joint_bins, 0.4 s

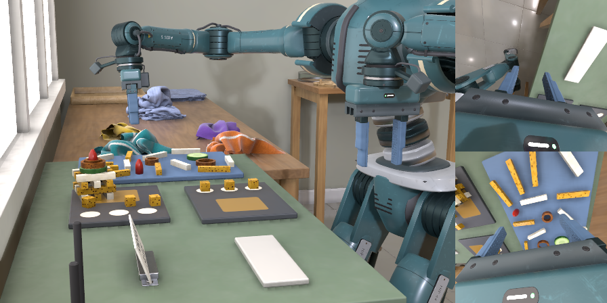R joints 83 62 -77 82 -87 93 -144, 498 -387 139, -1 14 -99, -28 -95 -13, 110. L joints 111 83 -104 134 -84 93 -54, 309 316 157, 0 0 -100, 97 -26 0, 50. Torso joints 417. Base. Camera 999 1126 382, -44 -87 -20, -89 45 0

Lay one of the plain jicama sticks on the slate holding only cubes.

151 116 99 118 119 126 126 255 128 128 128 128 128 128 128 116 128 128 128 128
